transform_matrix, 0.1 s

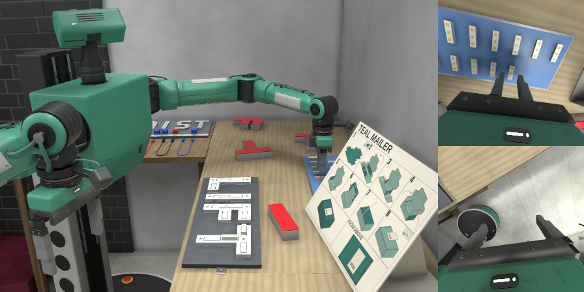R 405 -563 222, 0 0 -100, 0 -100 0, 110. L 702 295 49, 0 0 -100, 27 -96 0, 28. Base. Camera 862 -1034 606, -35 87 -34, 93 35 -4
right matrix: 1.000 0.000 -0.002 0.405 0.000 -1.000 0.001 -0.563 -0.002 -0.001 -1.000 0.222; gripper: 0.110
left matrix: 0.963 0.270 -0.001 0.702 0.270 -0.963 -0.004 0.295 -0.002 0.003 -1.000 0.049; gripper: 0.028
base: 0.000 0.000 0.000

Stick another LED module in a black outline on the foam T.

right matrix: 1.000 0.000 -0.001 0.405 0.000 -1.000 0.000 -0.563 -0.001 0.000 -1.000 0.222
left matrix: 0.963 0.271 0.002 0.702 0.271 -0.963 -0.001 0.294 0.001 0.002 -1.000 0.043
